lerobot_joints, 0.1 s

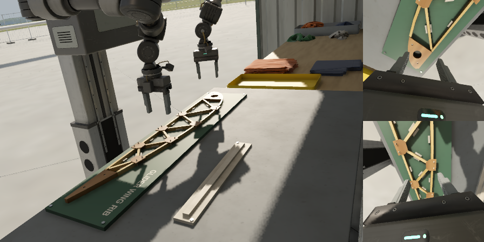R joints 87 -2 -118 127 -69 -19 -58, 300 -59 142, 0 0 -100, 100 8 0, 70. L joints 82 73 -119 143 -67 -30 -90, 244 395 142, 0 0 -100, -90 -44 0, 70. Torso joints 909. Base. Camera 997 -864 498, -56 75 -36, 82 55 -13
{"right_j1.pos": 87.4, "right_j2.pos": -1.9, "right_j3.pos": -117.8, "right_j4.pos": 127.5, "right_j5.pos": -68.9, "right_j6.pos": -18.7, "right_j7.pos": -58.0, "right_grip.pos": 64, "left_j1.pos": 81.7, "left_j2.pos": 73.0, "left_j3.pos": -119.2, "left_j4.pos": 143.0, "left_j5.pos": -67.2, "left_j6.pos": -30.5, "left_j7.pos": -89.9, "left_grip.pos": 64, "t1.pos": 909.0, "forward.pos": 0.0, "left.pos": 0.0, "turn_left.pos": 0.0}

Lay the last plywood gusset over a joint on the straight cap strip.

{"done": true}
